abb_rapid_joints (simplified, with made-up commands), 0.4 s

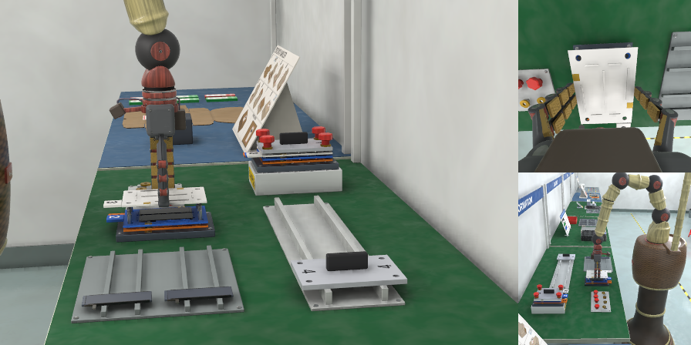R joints -7 22 53 91 0 14 7, 478 57 871, -1 0 -100, -1 -100 0, 115. Torso joints 385. Base. Camera 469 -1563 1277, 12 97 -22, 99 -12 -2
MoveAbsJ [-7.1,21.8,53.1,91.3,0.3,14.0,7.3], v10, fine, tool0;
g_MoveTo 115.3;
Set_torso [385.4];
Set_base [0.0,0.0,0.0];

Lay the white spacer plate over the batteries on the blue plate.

MoveAbsJ [-7.1,22.8,53.4,90.6,0.3,13.4,7.3], v30, fine, tool0;
g_MoveTo 105.7;
Set_base [0.1,0.0,0.0];
